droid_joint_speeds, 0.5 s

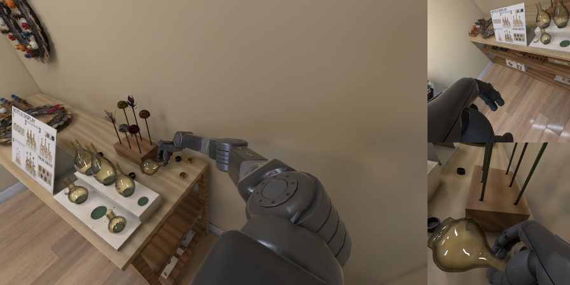R joints 49 44 -54 36 95 -32 -3, 605 -468 829, 13 37 -92, 94 -33 0, 22, tips 15 28 124, 23 65 125, 7 65 125, -10 40 66, -22 39 59. L joints 112 80 -86 108 97 -76 8, 422 360 1224, 0 -1 -100, -92 38 0, 44, tips 15 -17 124, 24 -77 125, 6 -76 125, -10 -40 66, -21 -39 59. Torso joints 386. Base. Head -57 40. Camera 38 -72 1489, 42 -65 -64, -84 -54 0

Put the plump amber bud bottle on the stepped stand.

[0.00, 0.00, 0.00, 0.00, 0.00, 0.00, 0.00, 0.97, 0.004, 0.051, -0.022, -0.004, -0.028, -0.009, -0.001, -0.028, -0.012, 0.000, 0.000, -0.011, 0.001, 0.001, -0.007, 0.00, 0.00, 0.00, 0.00, 0.00, 0.00, 0.00, 0.54, 0.000, 0.000, 0.000, 0.000, 0.000, 0.000, 0.000, 0.000, 0.000, 0.000, 0.000, 0.000, 0.000, 0.000, 0.000, 0.000, 0.000, 0.000, 0.000, 0.00, 0.00]
